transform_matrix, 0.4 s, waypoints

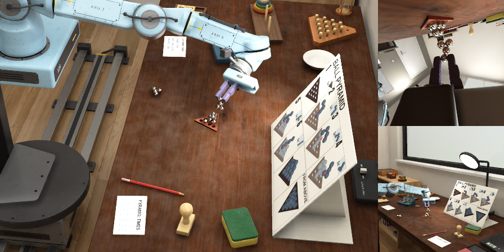R 694 -139 72, -46 -81 -36, 86 -51 4, 12. Base. Camera 756 -1599 1179, -8 76 -64, 99 12 2
matrix: 0.213 0.860 -0.464 0.694 0.290 -0.509 -0.811 -0.139 -0.933 0.038 -0.358 0.072; gripper: 0.012
base: 0.000 0.000 0.000

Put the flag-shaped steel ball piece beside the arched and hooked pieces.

matrix: 0.205 0.867 -0.454 0.682 0.298 -0.497 -0.815 -0.163 -0.932 0.032 -0.360 0.069; gripper: 0.000
